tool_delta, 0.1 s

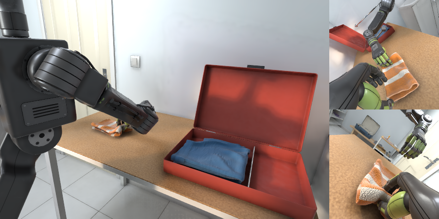R -229 473 1008, -26 95 15, -82 -30 50, 9, tips 17 37 123, 22 60 126, 5 60 126, -13 55 122, -27 55 109. L -400 369 1118, 12 99 -6, -87 14 47, 42, tips 15 -18 124, 21 -75 125, 4 -75 125, -13 -76 122, -28 -77 110. Base. Camera 501, 1 33 95, 100 -4 0

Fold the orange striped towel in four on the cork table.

R500505487500500500491t502525489i498481493m500489495r501497499l500500500 L500500500500500500501t500500500i500500500m500500500r500500500l500500500 B500500500
